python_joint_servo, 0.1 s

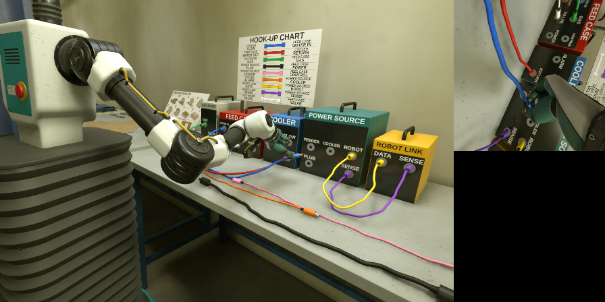R joints 2 52 101 27 -42 -48, 523 -540 103, 49 -69 -53, 73 65 -18, 2, tips 15 36 124, 16 59 126, 7 45 62, -10 43 56, -22 42 50. Torso joints 319. Base. Camera -379 -811 377, 82 50 -28, 53 -85 3
arm.servo_j([0.028, 0.910, 1.771, 0.468, -0.738, -0.831])
arm.gripper.move(0.002)
arm.move_thumb(0.015, 0.036, 0.124)
arm.move_index(0.016, 0.059, 0.126)
arm.move_middle(0.007, 0.045, 0.062)
arm.move_ring(-0.010, 0.043, 0.056)
arm.move_little(-0.022, 0.042, 0.050)
torso.move(0.319)
base.move(0.000, 0.000, 0.000)

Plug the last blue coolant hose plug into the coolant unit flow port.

arm.servo_j([0.045, 0.955, 1.852, 0.674, -0.815, -1.014])
arm.gripper.move(0.000)
arm.move_thumb(0.020, 0.070, 0.106)
arm.move_index(0.024, 0.023, 0.106)
arm.move_ring(-0.010, 0.044, 0.055)
